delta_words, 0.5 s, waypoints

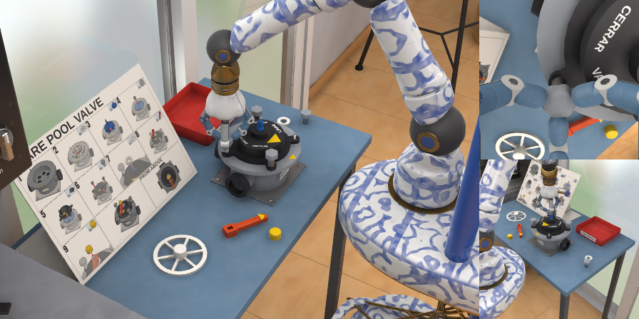R -31 1068 1328, 0 100 1, 85 0 -52, 24, tips 0 -20 132, 18 10 132, -17 9 132. Base. Camera 1195, 0 64 76, 100 0 0

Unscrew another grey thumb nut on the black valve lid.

R right 1 down 1 cw 26 open 9t500495500i504503500m495502500 B500500500
